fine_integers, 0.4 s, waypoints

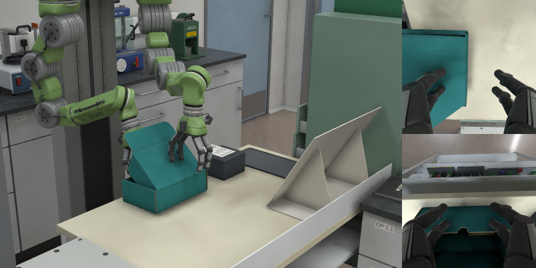R 398 -104 876, 42 4 -91, -9 100 1, 79, tips 18 -47 147, 18 47 147, -18 47 146, -18 -47 147. L 579 -75 955, 1 -10 -100, 100 9 0, 90, tips 18 55 146, 18 -51 147, -18 -55 146, -18 55 146. Base. Camera 1780 -1162 1607, -69 65 -33, 69 73 0
39754,-10374,87603,-1145,27064,329,7869,1843,-4728,14686,1842,4741,14660,-1842,4749,14640,-1842,-4745,14694,57879,-7450,95467,20701,22625,-1035,8970,1845,5466,14634,1842,-5104,14663,-1842,-5528,14618,-1842,5498,14627,0,0,0

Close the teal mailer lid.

35216,-10756,87949,-1164,27100,309,8031,1843,-4729,14688,1842,4856,14657,-1842,4696,14739,-1842,-4765,14705,56758,-7527,92945,21073,22970,-288,10289,1845,5426,14624,1842,-6360,14513,-1842,-5627,14625,-1842,5466,14630,1,-16,0
